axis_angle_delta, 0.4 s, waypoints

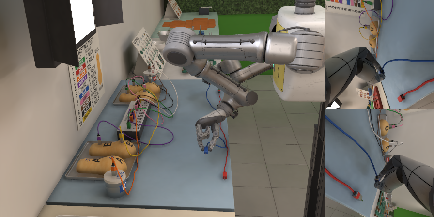R 376 -617 65, 1 -74 -67, 100 -1 2, 1, tips 17 39 134, 17 63 135, 7 49 67, -11 47 60. L 380 107 75, 3 73 -68, -100 5 2, 2, tips 16 -37 134, 17 -62 135, 7 -48 67, -11 -47 60. Base. Camera 355 1358 801, 13 -90 -41, -99 -12 -5

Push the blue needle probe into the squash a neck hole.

right position: 2.5 1.4 1.7; rotation: 0.98 -0.11 -0.16 14.9; gripper: 0.0; thumb: 0.2 2.1 -0.8; index: 0.3 -2.0 -0.8; middle: 0.0 0.0 0.0; ring: 0.0 0.0 0.0
left position: 6.8 -7.0 3.7; rotation: -0.99 0.13 -0.09 16.9; gripper: 0.0; thumb: 0.1 -2.2 -0.8; index: 0.4 2.3 -1.0; middle: 0.0 0.0 0.0; ring: 0.0 0.0 0.0
base: 0.0 0.0 0.0
